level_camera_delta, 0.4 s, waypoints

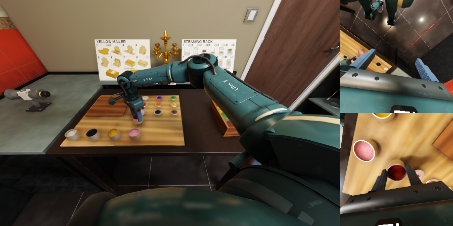R -177 419 439, -1 100 0, -70 0 72, 51. L -320 67 2, 0 100 0, -87 0 -50, 110. Base. Head -30 42. Camera 486, 0 67 74, 100 0 0

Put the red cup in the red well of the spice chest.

R563436512500499500490 L500500500 B500500500 E501500
